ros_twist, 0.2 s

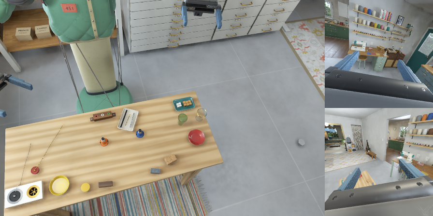R 668 -223 645, 55 83 -7, 82 -52 25, 110. L 557 412 737, 96 -26 -7, -26 -97 3, 110. Camera 1116 52 1292, -43 21 -88, 27 96 9

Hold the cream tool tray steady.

right_twist: {linear: {x: -0.001, y: 0.001, z: 0.063}, angular: {x: 0.00, y: 0.00, z: 0.00}}
right_gripper: {position: 0.110}
left_twist: {linear: {x: 0.000, y: 0.000, z: 0.060}, angular: {x: 0.00, y: 0.00, z: 0.00}}
left_gripper: {position: 0.110}
